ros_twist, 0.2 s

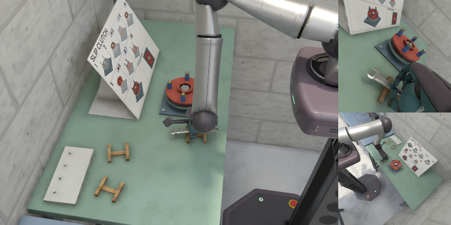R 425 -29 884, 1 -7 -100, 22 -97 7, 3, tips 18 33 107, 18 57 108, 6 45 62, -10 43 55, -22 42 51. Base. Camera 360 815 1875, 12 -68 -73, -99 -17 0

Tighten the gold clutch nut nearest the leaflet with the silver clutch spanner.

twist: {linear: {x: 0.003, y: -0.003, z: -0.019}, angular: {x: 0.00, y: 0.00, z: 0.00}}
gripper: {position: 0.000}
thumb: {thumb_x: 0.000, thumb_y: 0.000, thumb_z: 0.000}
index: {index_x: 0.000, index_y: 0.000, index_z: 0.000}
middle: {middle_x: 0.000, middle_y: 0.000, middle_z: 0.000}
ring: {ring_x: 0.000, ring_y: 0.000, ring_z: 0.000}
little: {little_x: 0.000, little_y: 0.000, little_z: 0.000}
cmd_vel: {linear: {x: 0.000, y: 0.000}, angular: {z: 0.00}}
